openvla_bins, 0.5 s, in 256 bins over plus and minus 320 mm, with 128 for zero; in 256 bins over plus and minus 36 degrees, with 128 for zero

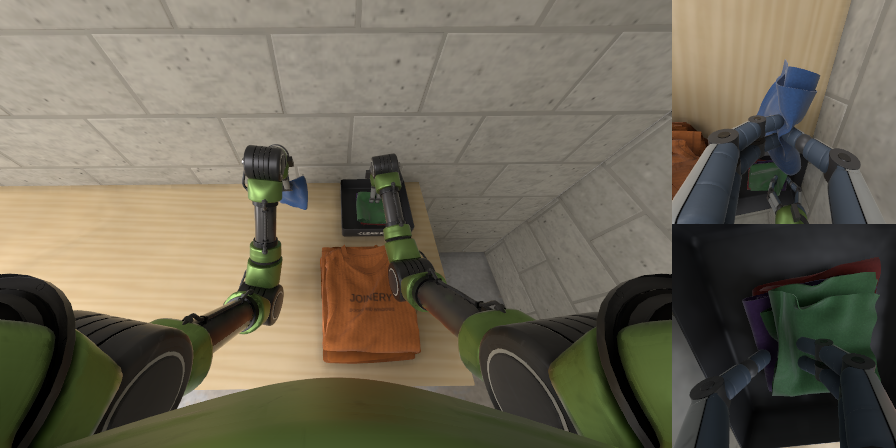R 155 -119 922, 0 53 85, -6 85 -53, 28, tips 0 -23 145, 12 22 147, -12 22 146. L -160 -134 725, 0 29 96, -7 -95 29, 0, tips 0 6 143, 12 -9 145, -12 -9 145. Base. Head 0 58. Camera 771, 0 -53 -85

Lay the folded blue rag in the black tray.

128 125 128 128 128 128 63 128 128 128 128 128 128 128 128 128 128 128 128 128 128 128 0 128 128 128 128 128 128 128 128 128 128 128 128 128 128
